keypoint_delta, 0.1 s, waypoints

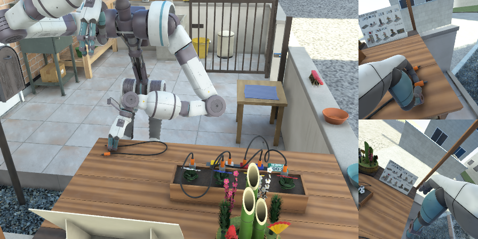R -310 360 1192, 0 100 -1, -19 -1 -98, 119, tips 21 -14 152, 30 130 154, 6 130 155. L -349 928 1351, -31 95 1, 4 0 100, 4, tips 24 -38 133, 27 -71 135, 9 -55 93. Camera 926, -1 50 87, 100 2 0

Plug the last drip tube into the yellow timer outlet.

R499499498502500502501501502 L500502500499499496500499505t500496499i501504498m500500497
